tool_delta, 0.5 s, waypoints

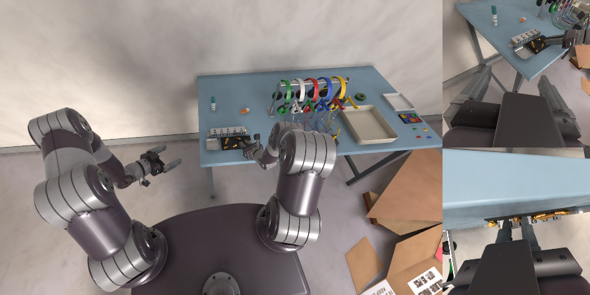R 125 813 543, -37 52 77, -90 0 -43, 23. L -226 686 398, 58 45 68, 75 3 -66, 94. Camera 835, 0 84 54, 100 0 0

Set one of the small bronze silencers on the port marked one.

R500500500500501500477 L501500500
